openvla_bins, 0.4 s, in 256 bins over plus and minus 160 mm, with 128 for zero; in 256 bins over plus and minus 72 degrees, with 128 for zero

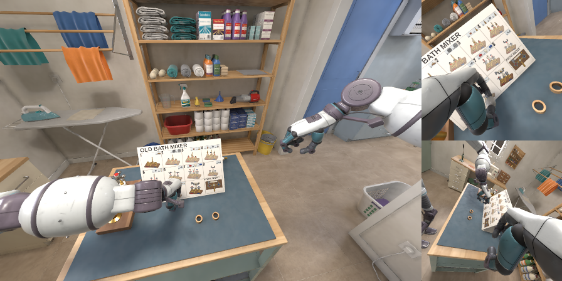R 332 47 553, 0 81 59, -99 -8 12, 13, tips 24 35 134, 26 82 136, 9 54 93. L -159 278 649, 0 81 59, -8 59 -80, 9, tips 24 -37 133, 26 -77 135, 9 -56 78. Base. Camera 708, 0 -81 -59

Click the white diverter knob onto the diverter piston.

128 128 128 128 128 128 28 128 128 128 128 128 128 128 128 128 71 91 108 128 110 115 0 128 128 128 128 128 128 128 128 128 128 128 128
